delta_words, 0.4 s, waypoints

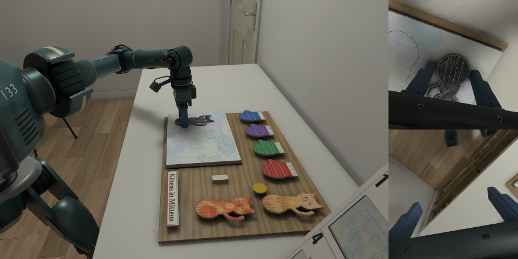R -330 157 219, 0 100 0, 51 0 86, 110. L -49 455 804, 0 100 1, -17 0 99, 61. Base. Camera 1290, -1 53 85, 100 3 0

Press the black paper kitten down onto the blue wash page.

L left 2 up 8 away 11 tipaway 0 B500500500
